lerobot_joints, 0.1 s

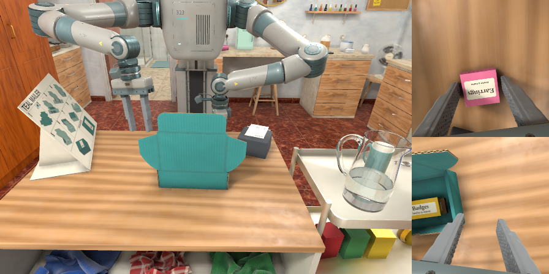R joints 89 39 -101 108 81 -72 90, 603 -158 166, 11 10 -99, -33 -94 -13, 54. L joints 71 32 -105 121 62 -77 8, 435 115 14, 0 0 -100, -100 -7 0, 68. Torso joints 702. Base. Camera 1380 72 547, -88 -1 -47, -1 100 1
{"right_j1.pos": 89.4, "right_j2.pos": 38.7, "right_j3.pos": -100.8, "right_j4.pos": 108.0, "right_j5.pos": 81.5, "right_j6.pos": -71.8, "right_j7.pos": 90.3, "right_grip.pos": 42, "left_j1.pos": 70.5, "left_j2.pos": 32.4, "left_j3.pos": -105.4, "left_j4.pos": 120.8, "left_j5.pos": 61.7, "left_j6.pos": -77.2, "left_j7.pos": 8.1, "left_grip.pos": 53, "t1.pos": 702.1, "forward.pos": 0.0, "left.pos": 0.0, "turn_left.pos": 0.0}

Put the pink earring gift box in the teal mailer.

{"right_j1.pos": 89.4, "right_j2.pos": 38.7, "right_j3.pos": -100.8, "right_j4.pos": 108.0, "right_j5.pos": 81.5, "right_j6.pos": -71.8, "right_j7.pos": 90.3, "right_grip.pos": 42, "left_j1.pos": 70.6, "left_j2.pos": 32.4, "left_j3.pos": -105.4, "left_j4.pos": 120.9, "left_j5.pos": 61.8, "left_j6.pos": -77.3, "left_j7.pos": 8.1, "left_grip.pos": 51, "t1.pos": 702.1, "forward.pos": 0.0, "left.pos": 0.0, "turn_left.pos": 0.0}
